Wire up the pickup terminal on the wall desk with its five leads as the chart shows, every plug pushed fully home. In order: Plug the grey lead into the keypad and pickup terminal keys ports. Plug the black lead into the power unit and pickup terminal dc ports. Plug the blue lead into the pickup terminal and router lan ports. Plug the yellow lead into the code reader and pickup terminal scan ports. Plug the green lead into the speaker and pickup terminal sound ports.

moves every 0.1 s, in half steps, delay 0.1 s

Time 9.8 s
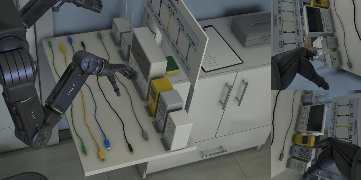C546 R516796542561571465550500586081t513490603i518589604m503590605r490590602l476588586e441797483 L474797659524571566406500535080t513510603i518411604m503411605r489410602l476412586e392794597

R498566499e497556498 L498564499e498556496
R498562496e499556497 L498560496e499556497
R498558496e501556498 L498556496e500556500
R498556496e502556501 L499554497e500556500
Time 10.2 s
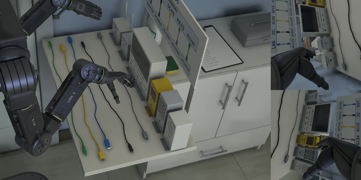C546 R516807542561571464550500586081t513490603i518589604m503590605r490590602l476588586e441806483 L474807660524571566406500535080t513510603i518411604m503411605r489410602l476412586e391802596

R499554497e501556503 L499552497e502556501
R499554497e501556503 L498554499e502556501
R499550497e502556504 L498548499e503556502
R498538499e505552506 L498538499e504552505
